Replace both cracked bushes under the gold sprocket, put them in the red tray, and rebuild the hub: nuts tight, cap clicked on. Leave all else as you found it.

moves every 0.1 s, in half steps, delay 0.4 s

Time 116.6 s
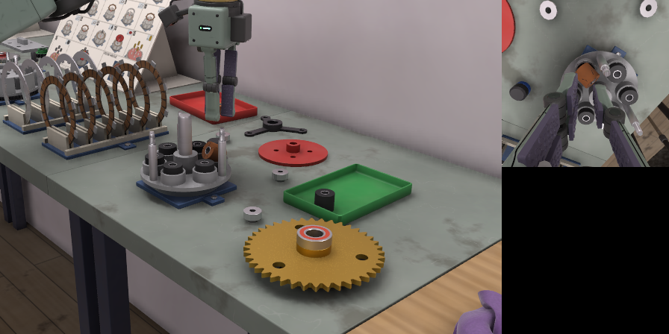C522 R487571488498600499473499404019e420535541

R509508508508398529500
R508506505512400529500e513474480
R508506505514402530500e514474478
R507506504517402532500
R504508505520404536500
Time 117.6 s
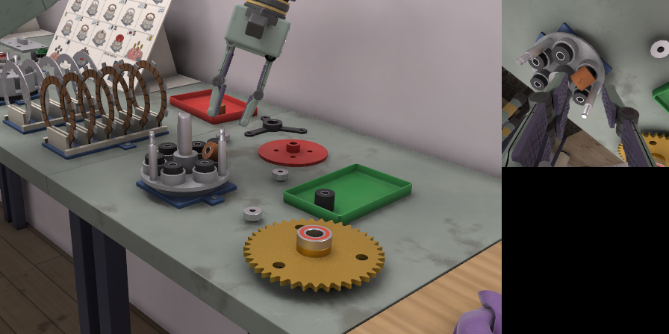C522 R493575492467592480594533496036e427525532

hold
R500500500501500498500
R500500500
R500500500500500500500
R498502499
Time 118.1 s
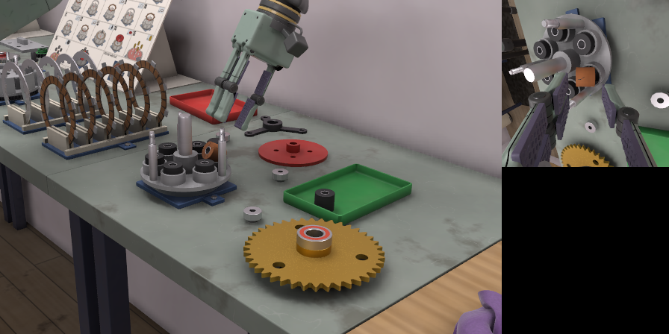C522 R493576492459587474574549546036e430524528

R493514496e496496502
R487526494
R484532492
R487530491
R488524492
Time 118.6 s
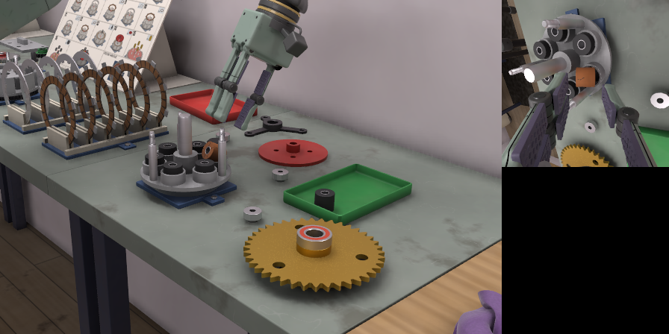C522 R493576492459588475575548546036e430524529

R492520495
R493516496
R495510497
hold
hold
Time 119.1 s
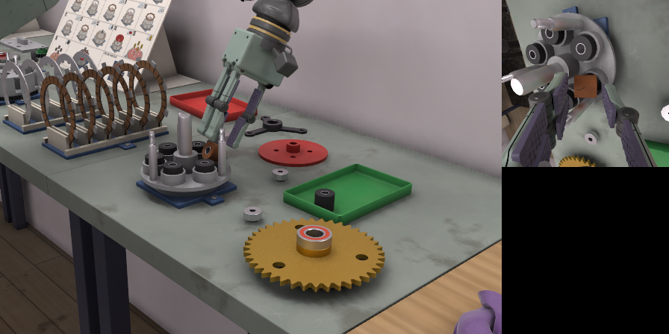C522 R489583490459588475575548546036e428525531

R500500500
R500500500500500500481
hold
hold
hold
hold
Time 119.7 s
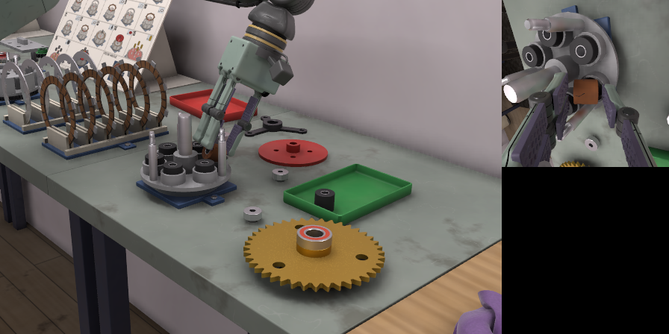C522 R488585489459588475575548546036e427525532

hold
hold
hold
R502494501
R502482501
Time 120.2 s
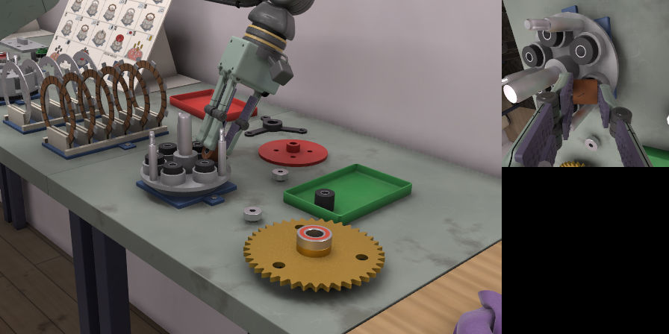C522 R488585489459588475575548546026e427525532

R503468502
R507458504
R507462504
R503480502
hold
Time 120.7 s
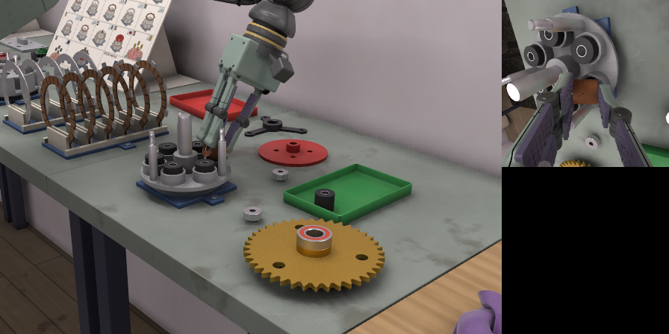C522 R488584489459588475575548546025e427525532

hold
hold
hold
R500478500
R500458507
R495460544502500497500
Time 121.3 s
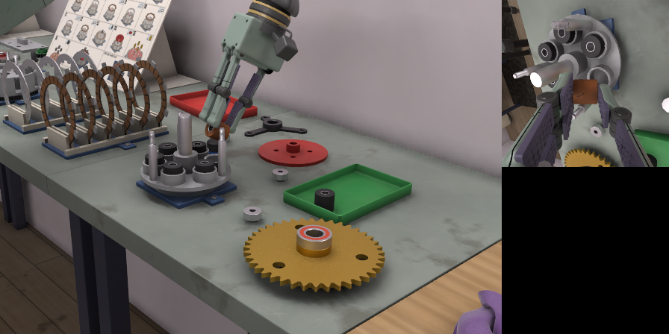C522 R489577490459588475575548546025e428523530

R491478589504500493500e465484518
R488494616506500490500e453486525
R486502622510500485500
R486506622511500483500
R488508620511500483500
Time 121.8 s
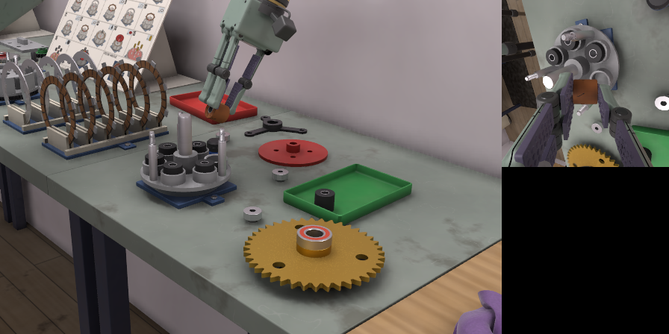C522 R489570496461589476575546547025e426520530

R488510620512500484500
R488512620512502484500
R488514623511500483500
R488518623511500483500
R488520620512500484500
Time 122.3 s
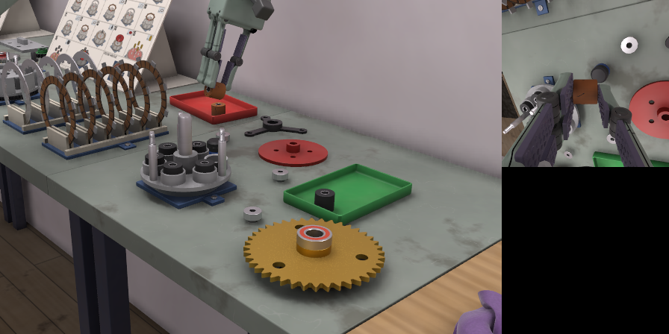C522 R486571528473595483581532550025e413519538

R486520622514500483500e469508516
R488524616511500483500
R490528612511500483500
R492536590509500487500
R496540566508500488500
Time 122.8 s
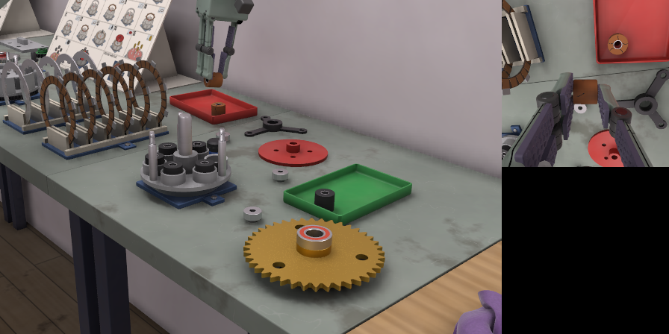C522 R482575558486599491584516552025e403522544

R499534535
R500526512
R501514498
hold
R500500500
